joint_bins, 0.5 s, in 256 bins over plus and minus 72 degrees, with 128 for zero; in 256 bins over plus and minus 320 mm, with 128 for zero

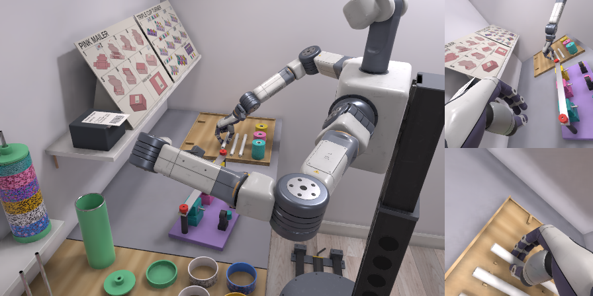R joints 83 46 -116 90 49 -32 58, 619 -227 53, 0 0 -100, 97 26 0, 10, tips 15 34 124, 23 59 125, 6 59 125, -10 41 57, -22 40 52. L joints 37 87 -30 90 138 -68 -66, 490 424 322, 17 -29 -94, -47 81 -34, 5, tips 15 -37 124, 24 -57 125, 6 -56 126, -10 -40 66, -22 -39 60. Torso joints 728. Base. Camera 4 1099 861, 37 -78 -50, -90 -43 1

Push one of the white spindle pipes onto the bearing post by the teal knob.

137 140 128 148 129 120 127 0 128 128 128 128 128 128 128 128 128 128 128 128 128 128 128 130 119 125 136 117 131 140 12 128 128 128 128 128 128 128 128 128 128 128 128 128 128 128 128 128 128 128
